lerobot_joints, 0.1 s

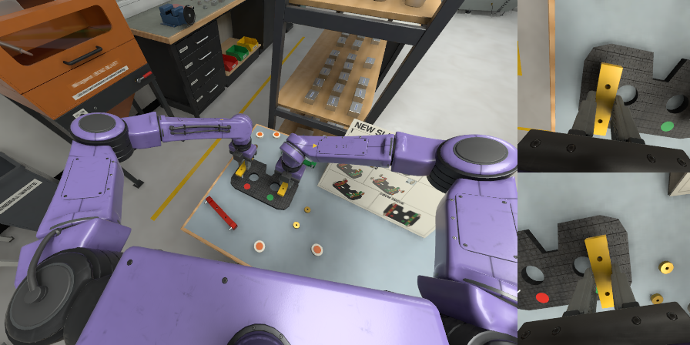R joints 99 22 63 99 73 77 71, 459 -45 73, 0 0 -100, -32 -95 0, 25. L joints 93 34 69 93 -64 -83 -117, 520 135 73, 0 0 -100, -32 -95 0, 25. Torso joints 824. Base. Head 9 58. Camera 119 11 675, 52 8 -85, 16 -99 0
{"right_j1.pos": 98.7, "right_j2.pos": 22.1, "right_j3.pos": 62.9, "right_j4.pos": 99.3, "right_j5.pos": 72.8, "right_j6.pos": 77.2, "right_j7.pos": 71.0, "right_grip.pos": 26, "left_j1.pos": 92.8, "left_j2.pos": 34.2, "left_j3.pos": 69.1, "left_j4.pos": 92.5, "left_j5.pos": -64.4, "left_j6.pos": -83.5, "left_j7.pos": -116.8, "left_grip.pos": 26, "t1.pos": 824.1, "forward.pos": 0.0, "left.pos": 0.0, "turn_left.pos": 0.0, "pan.pos": 9.0, "tilt.pos": 58.1}

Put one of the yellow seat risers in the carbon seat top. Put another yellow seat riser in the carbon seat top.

{"right_j1.pos": 98.3, "right_j2.pos": 22.4, "right_j3.pos": 62.5, "right_j4.pos": 100.3, "right_j5.pos": 72.1, "right_j6.pos": 76.5, "right_j7.pos": 72.2, "right_grip.pos": 0, "left_j1.pos": 92.5, "left_j2.pos": 34.0, "left_j3.pos": 68.6, "left_j4.pos": 93.3, "left_j5.pos": -65.3, "left_j6.pos": -83.1, "left_j7.pos": -116.3, "left_grip.pos": 0, "t1.pos": 823.8, "forward.pos": 0.0, "left.pos": 0.0, "turn_left.pos": 0.0, "pan.pos": 9.0, "tilt.pos": 58.1}
